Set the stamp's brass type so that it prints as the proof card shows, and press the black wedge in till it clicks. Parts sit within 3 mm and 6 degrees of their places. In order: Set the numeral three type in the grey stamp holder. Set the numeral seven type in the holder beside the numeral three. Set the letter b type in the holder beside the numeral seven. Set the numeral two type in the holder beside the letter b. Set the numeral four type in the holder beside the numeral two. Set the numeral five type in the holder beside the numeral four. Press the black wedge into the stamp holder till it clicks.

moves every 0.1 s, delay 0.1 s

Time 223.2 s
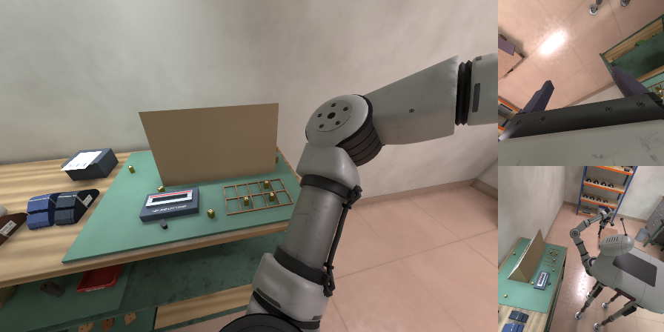C537 R594544259501600500402500517110e535529311 E509537

hold
R500499500
R500495500e500495500
R500490500e500489500
R500484500e500484500
R500480500e500481500
R500476500e500478499
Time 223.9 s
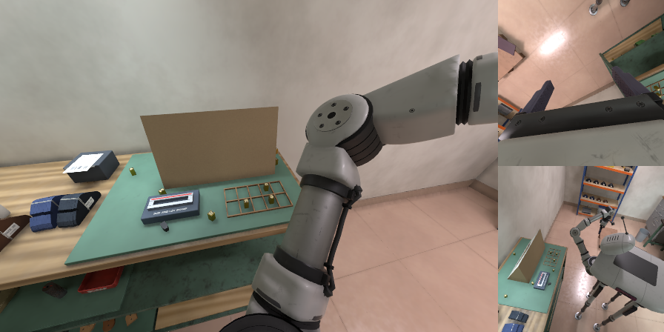C537 R594543259500600500401500517110e535527311 E509537

R500473500e500476498
R500476500e500477499
R500478500e500478500
R500479500e500479501
R500478500e500478500
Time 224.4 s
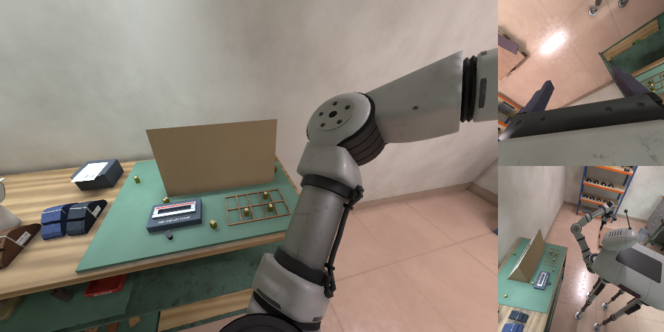C537 R594542259500600500402500517110e535527310 E509537

R500478500e500478500
R500479500e500478500
R500478500e500478500
R500479500e500478500
R500478500e500478500
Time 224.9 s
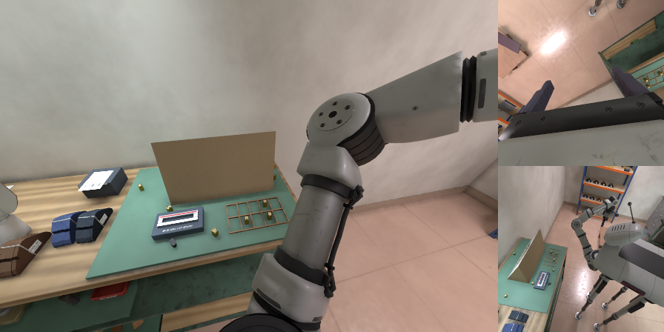C537 R594542259500600500401500517110e535527310 E509537

R500479500e500478500
R500478500e500478500
R500478500e500478500
R500478500e500478500
R500478500e500478500
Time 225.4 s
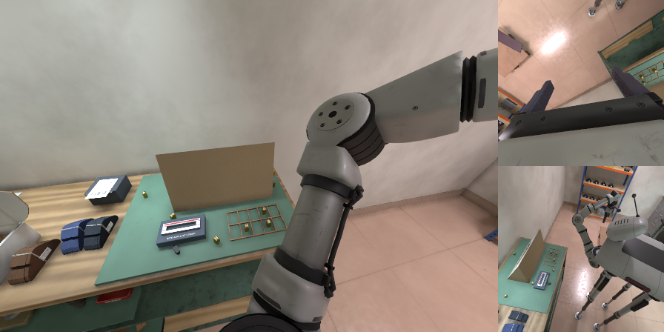C537 R594542259500600500401500517110e535527310 E509537

R500478500e500478500
R500478500e500478500
R500479500e500478500
R500479500e500478500
R500479500e500478500
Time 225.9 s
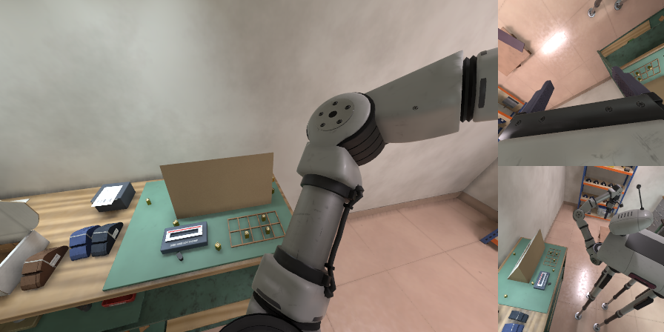C537 R594542259500600500402500517110e535527310 E509537

R500480500e500479501
R500485500e500482503
R500491500e500488502
hold
hold
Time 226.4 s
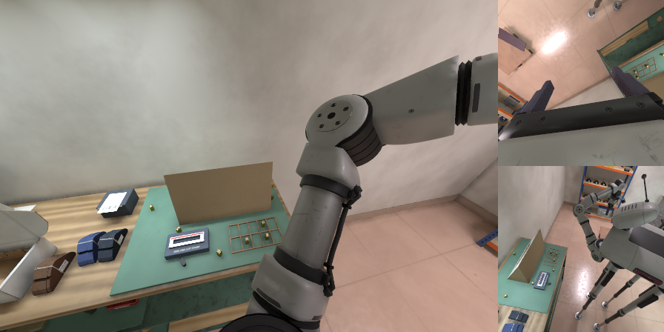C537 R594544259501600500401501517110e535529311 E509537

hold
hold
R500499500
B501498504
B502493510
B504488519
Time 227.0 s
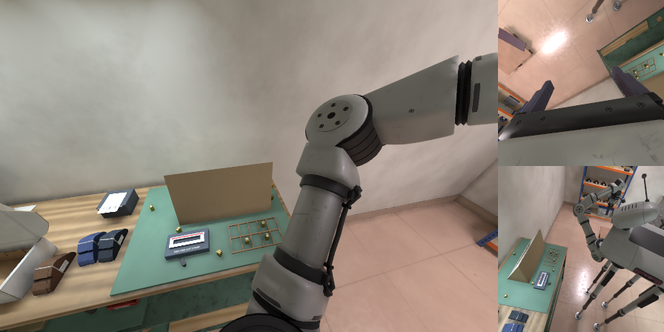C537 R594544259501600500402500517110e535529311 E509537

B506483527
B508478535
B509474541
B510470548
B512467554
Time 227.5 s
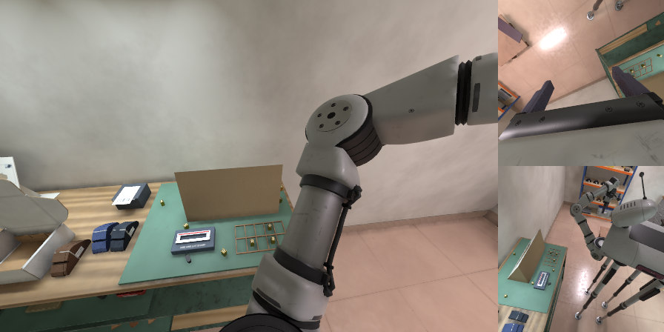C537 R594544259501600500401501517110e535529312 E509537

B514463559
B515461563
B516458567
B517457570
B517455572
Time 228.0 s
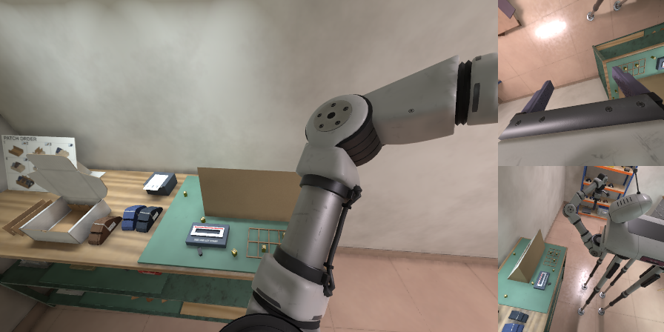C537 R594544259501600500401501517110e535529313 E509537

B517455573
B517455573
B518456572
B517457570
B516458567
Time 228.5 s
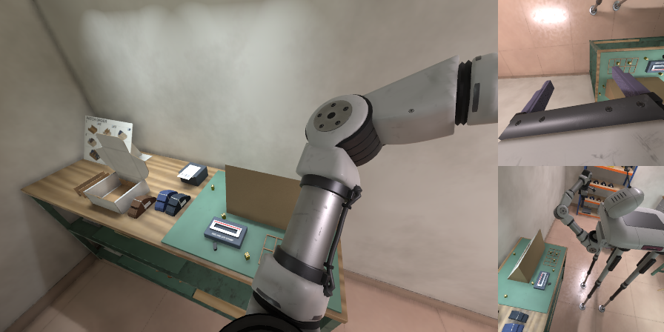C537 R594544259501600500402500517110e535529313 E509537

B515460564
B514463560
B512466555
B511470548
B509474542
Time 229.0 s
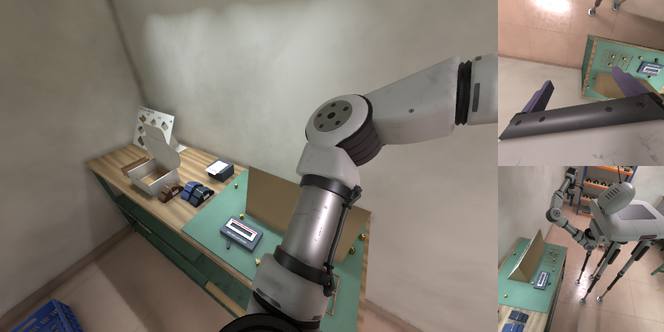C537 R594544259500600500401500517110e535529312 E509537

B508478535
B506482528
B504487520
B502493512
hold
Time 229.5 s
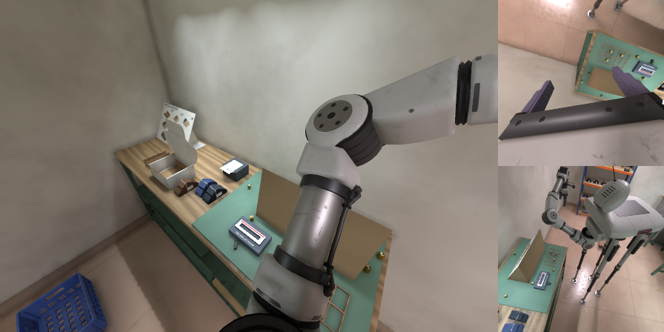C537 R594544259500600500401500517110e535529311 E509537

hold
hold
hold
hold
E488504
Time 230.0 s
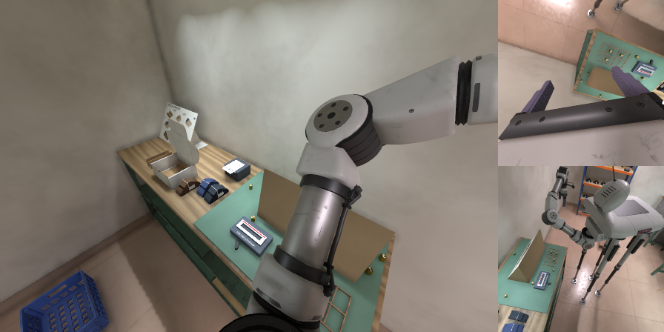C537 R594544259500600500402500517110e535529311 E509537

E464512
E438521
E424525
E434522
hold
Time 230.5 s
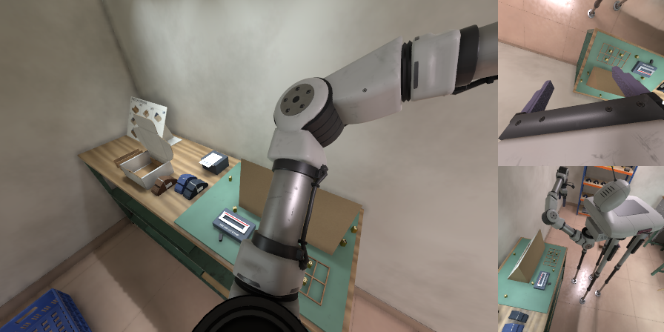C541 R585542281500600500400500494110e515527318 E496541

hold
hold
hold
hold
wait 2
R495503506500498500460
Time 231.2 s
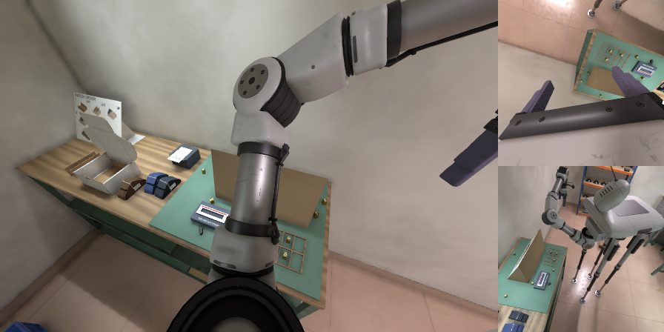C543 R579541290500600500401500484110e506526320 E490543

R490507513500496500460
R482512522500493500460
R476516529500490500460
R470520537500485500460
R466523541500481500460
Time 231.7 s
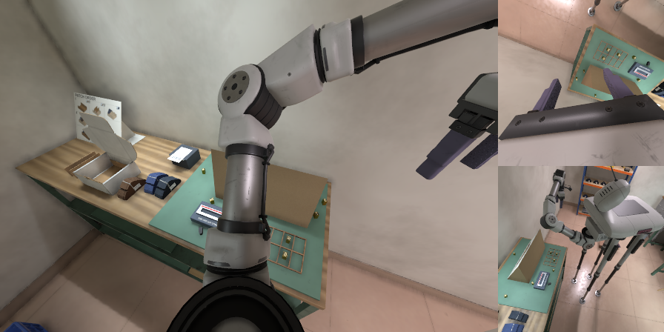C543 R571547300501600501404501472070e493532324 E490543

R465524543500478500467
R465524543499477500500
R465523543500476501500
R465523543500475501500
R466523542500475501500
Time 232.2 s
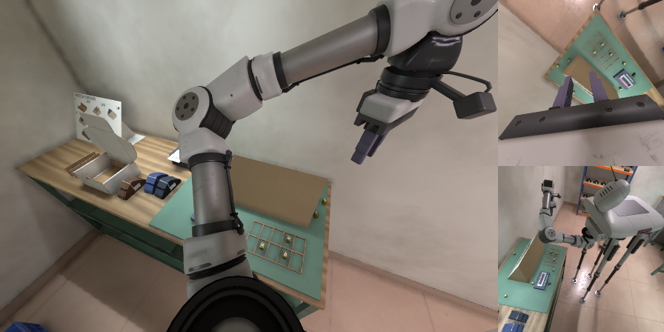C543 R553559322500600500422500437032e471540325 E490543

R466523542500474500500e463505488
R466523542500474500500e464497483
R465523542501475500500e468499484
R466523542501476500500
R466524543500477500500
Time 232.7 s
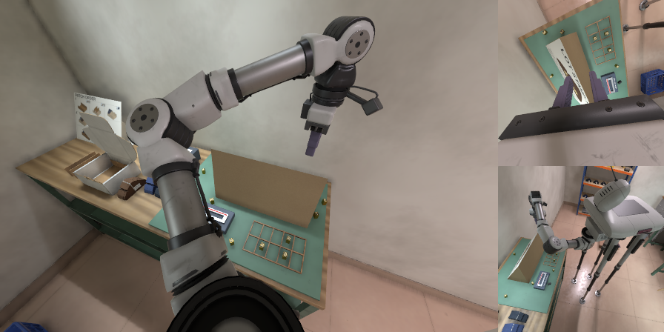C543 R536571344500600500458500409032e454543319 E490543

R465524543500478500500
R465523542500480501500
R470520537500485501500
R476517530501489500500
R484511520501493500500
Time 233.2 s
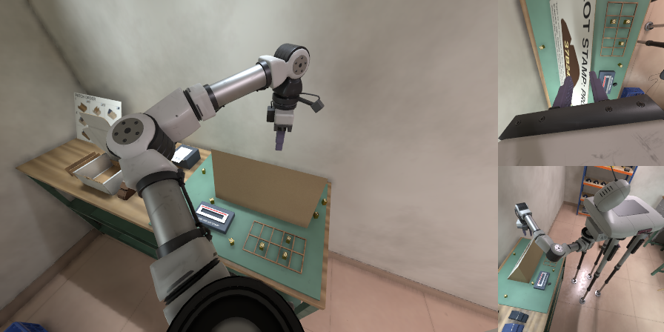C543 R520582364500600499490499400032e447549318 E490543

R489506512
R495503506500499500500
R498502503
hold
hold
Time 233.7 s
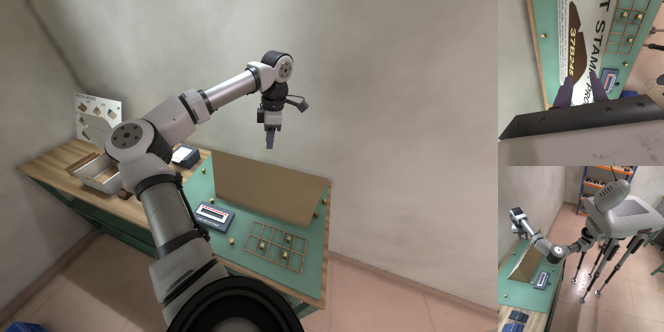C543 R516585369500600499495499400032e446550317 E490543

hold
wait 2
R509500499
R520500499
R534501498500500501500
R546501497500499502500
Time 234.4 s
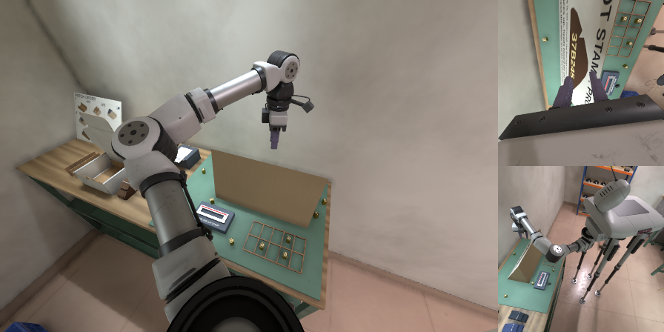C543 R523585369500600500495500400032e451549320 E490543

R556502495500499503500
R562504494500499504500
R564510494501499504500
R563517494501499504500
R557528495501499504500
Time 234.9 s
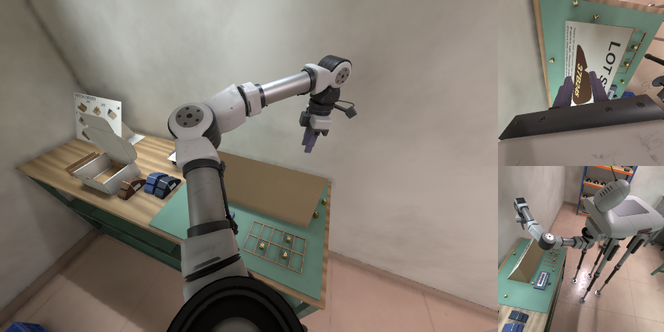C543 R553589366493600500497500400032e477547330 E490543

R550538494500499505500
R542548495500499505500
R535554495500499504500
R528558495501499504500
R524560495501499504500
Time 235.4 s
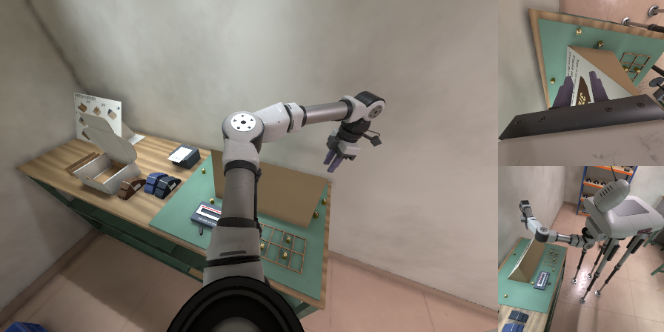C543 R574613363485599499499499400032e498557335 E490543

R521561496501500504500
R519561496500500503500
R516555497500500502500
R511546498
R506532499501500501500
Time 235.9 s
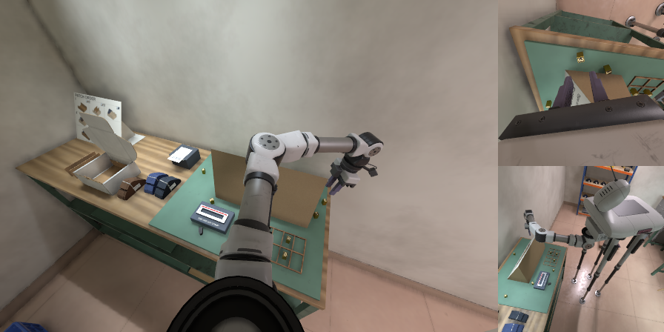C543 R583642361480598499500499400032e510571336 E490543

R502520499
R500509500
hold
hold
hold
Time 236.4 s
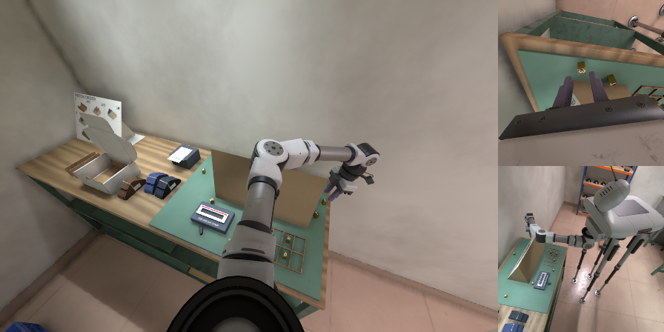C543 R584647361479598500500500400032e512574336 E490543

hold
Re503490499
Re505479497
Re508471495
Re509472494
R500499500e510476494
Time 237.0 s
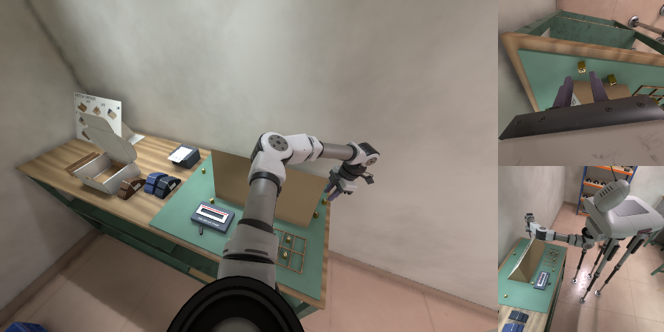C543 R584647361479598500500500400032e514564334 E490543

Re506486496
hold
hold
R498504499
R497509497
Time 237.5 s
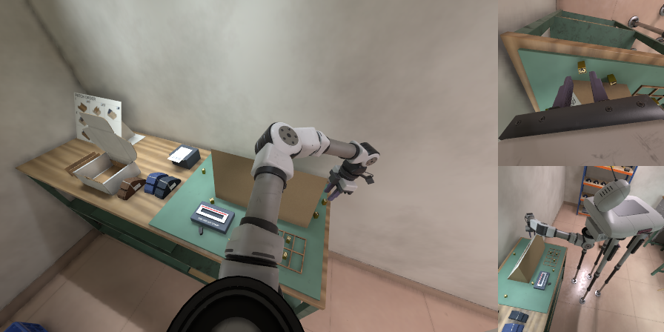C543 R584647361479598500500500400032e516561333 E490543

R495515498500501500500
R496517499
R496516500
R497512500500500500481
R498508500
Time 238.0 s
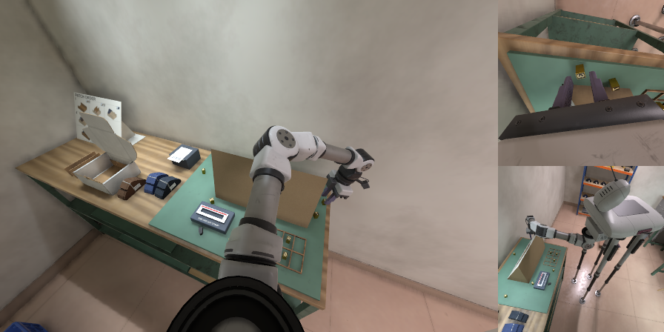C543 R582654360479598500499500400032e515564334 E490543

R500505500
R500503500
hold
R500501500500500500492
hold
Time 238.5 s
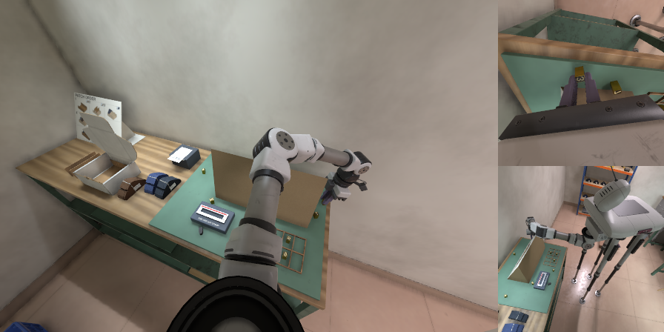C543 R581656361479598500499500400016e515565334 E490543

hold
hold
R500492500
R500482499
R499468491
R497462479500501500500
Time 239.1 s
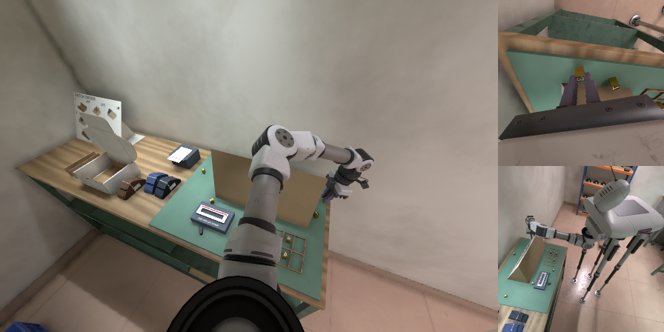C543 R581649359479598500499500400015e513561334 E490543

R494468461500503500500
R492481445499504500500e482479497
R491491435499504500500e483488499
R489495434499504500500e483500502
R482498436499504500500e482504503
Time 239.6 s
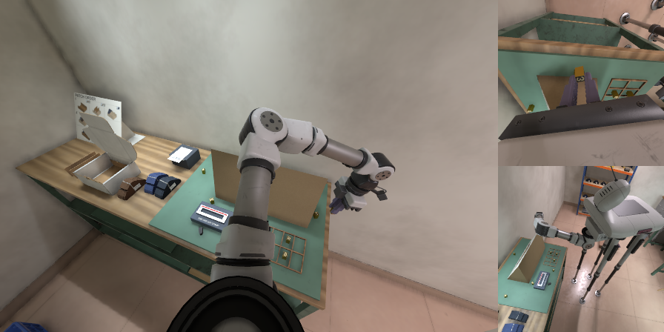C543 R577639333480598502492500400015e505551333 E490543

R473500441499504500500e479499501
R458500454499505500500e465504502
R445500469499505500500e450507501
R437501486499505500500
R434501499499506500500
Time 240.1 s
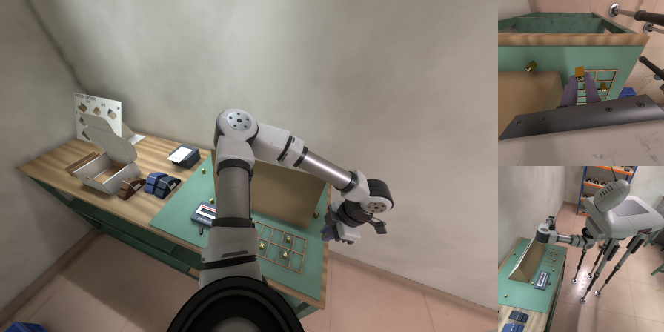C543 R555639312480598503484500401008e484552333 E490543

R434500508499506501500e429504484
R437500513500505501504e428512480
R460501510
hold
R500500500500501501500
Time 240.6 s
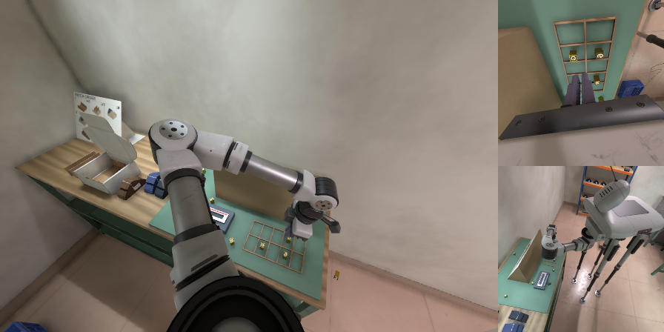C543 R531639316481598505477500403007e458554326 E490543

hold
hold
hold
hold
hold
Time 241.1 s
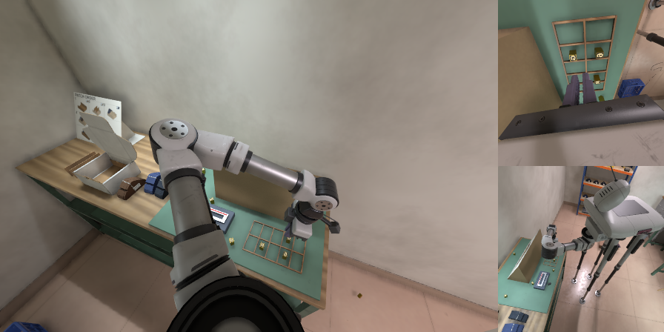C543 R531639316480598505476500403009e458554326 E490543

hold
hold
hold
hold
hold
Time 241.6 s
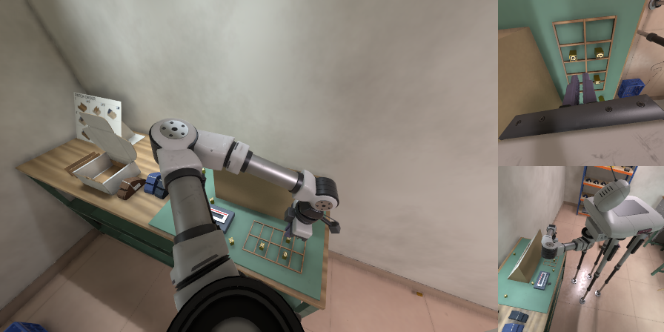C543 R531639316480598505476500403009e458554326 E490543

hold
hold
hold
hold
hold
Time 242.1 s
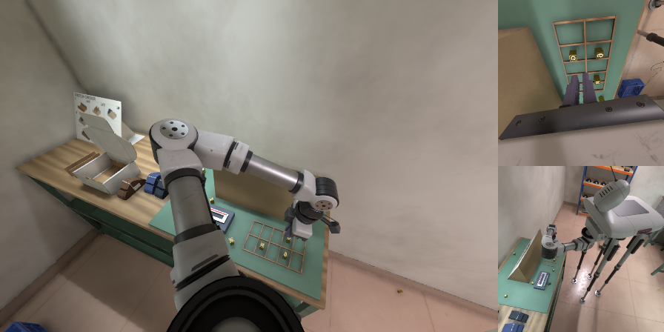C543 R531639316480598505476500403009e458554326 E490543

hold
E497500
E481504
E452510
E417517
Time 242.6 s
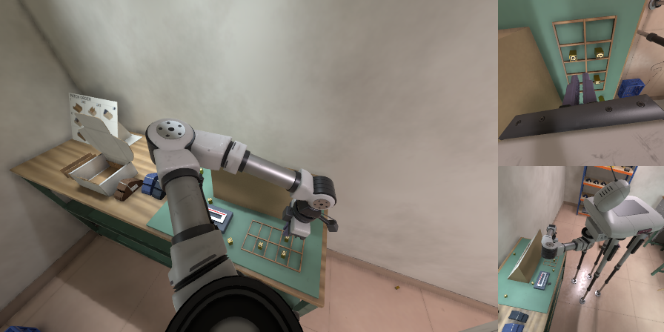C544 R526639318480598504482500402009e453554324 E487544

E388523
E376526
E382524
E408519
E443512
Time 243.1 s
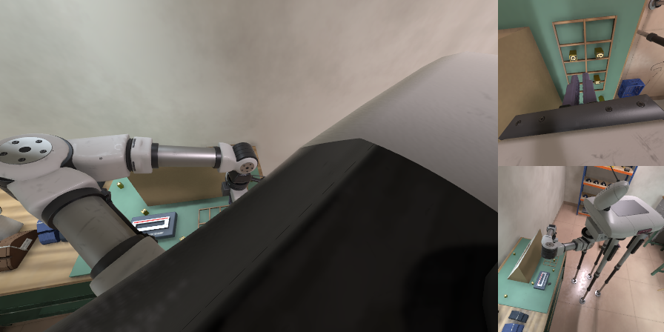C550 R474637321481598492538500408009e409551286 E454550

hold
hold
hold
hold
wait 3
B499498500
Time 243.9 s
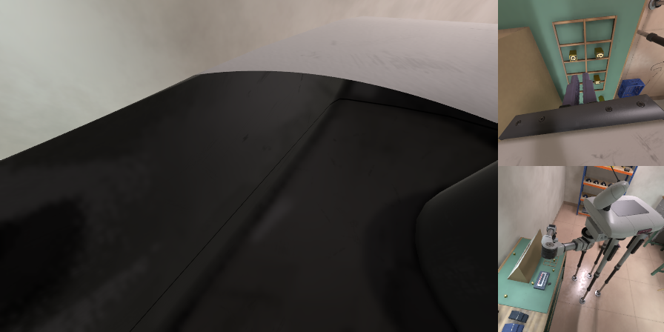C552 R465636318482598490547500412009e405551277 E448552

B498495499
B496491499
B494488499
B493484499
B491481499
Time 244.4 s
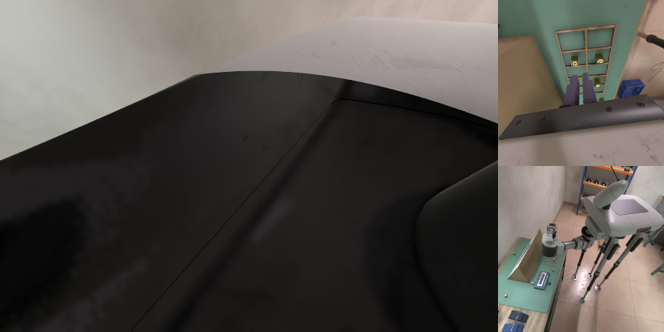C552 R465636319482598490547500412009e405551277 E448552

B490478498
B488475498
B487472498
B486469498
B485467497
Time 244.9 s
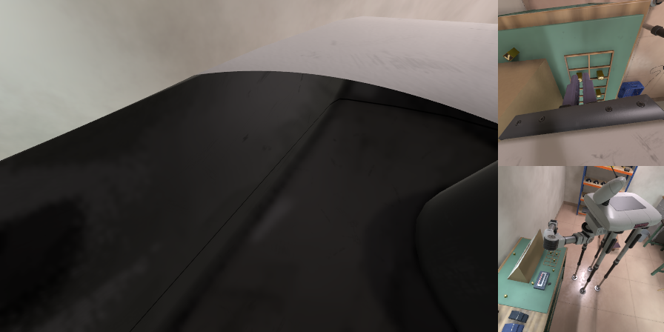C552 R465636318482598490547500412009e405551277 E448552

B484465497
B483462497
B482460497
B481458497
B480457496
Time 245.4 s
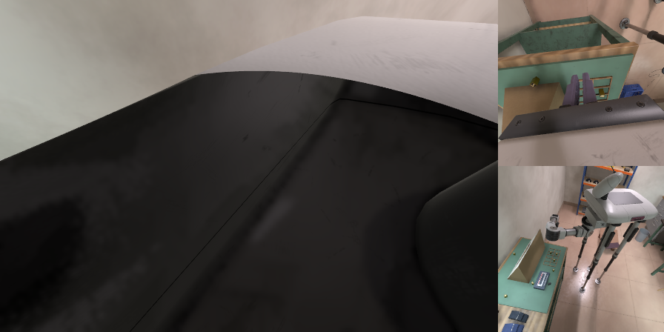C552 R465636318482598490547500412009e405551277 E448552

B479455496
B478454496
B478453497
B478452497
B478452496
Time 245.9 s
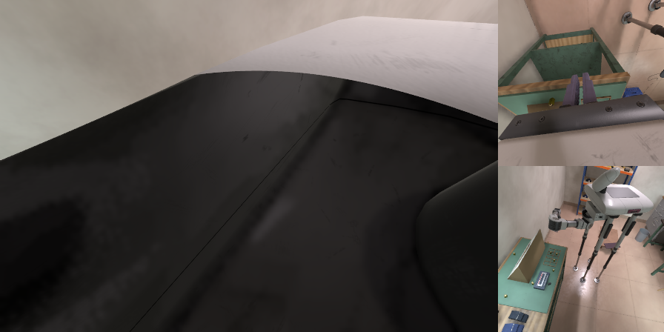C552 R465636318482598490547500412009e405551277 E448552

B478452496
B478452496
B478452496
B478453496
B478453496
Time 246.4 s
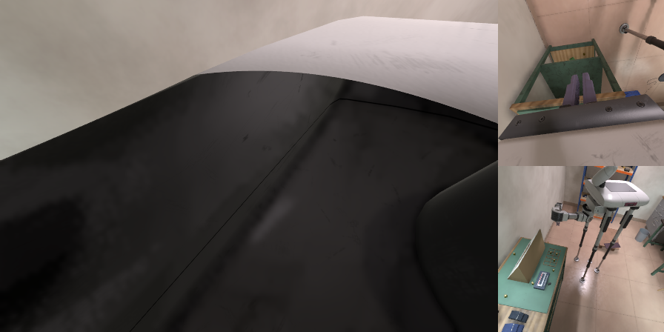C552 R465636318482598490547500412009e404551277 E448552

B479454497
B480456497
B481458497
B481459496
B482460497
